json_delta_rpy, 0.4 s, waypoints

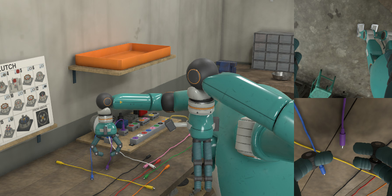R 520 -344 55, -3 16 -99, -100 -5 2, 27, tips 0 -23 129, 12 22 130, -12 21 130. L 233 371 325, 0 0 -100, 0 -100 0, 126, tips 0 75 145, 12 -74 147, -12 -74 147. Base. Camera 362 1279 752, -1 -96 -26, -100 1 0

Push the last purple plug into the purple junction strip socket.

{"right": {"position": {"x": -1.8, "y": -3.1, "z": -34.2}, "rotation": {"roll": 0.1, "pitch": -0.4, "yaw": -4.3}, "grip": 0.22, "thumb": {"thumb_x": 0.0, "thumb_y": -0.6, "thumb_z": 0.4}, "index": {"index_x": 0.0, "index_y": 0.3, "index_z": 0.1}, "middle": {"middle_x": 0.0, "middle_y": 0.7, "middle_z": 0.1}}, "left": {"position": {"x": 0.1, "y": -0.3, "z": 0.1}}, "base": {"forward": -0.2, "left": -0.2, "turn_left": 0.0}}
